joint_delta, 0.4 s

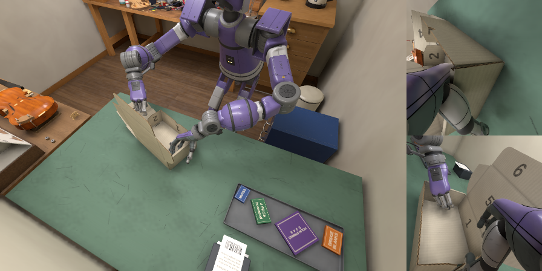R joints 74 39 -31 101 66 -72 -9, 577 -137 135, 12 12 -98, 68 71 17, 34, tips 16 13 109, 15 81 110, 6 43 74, -10 40 66. L joints 103 40 -93 88 72 -34 -65, 633 96 28, 71 10 -70, 14 95 28, 59, tips 15 -6 124, 24 -73 125, 4 -88 125, -13 -88 121. Torso joints 400. Base. Camera 933 406 747, -50 -33 -80, -55 83 0

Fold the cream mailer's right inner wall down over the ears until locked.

R501502502494504499495499t499500500i500500500m500500500r501500500 L496493493491493496502511t500501500i504478500m500500500r500500500 B500500500
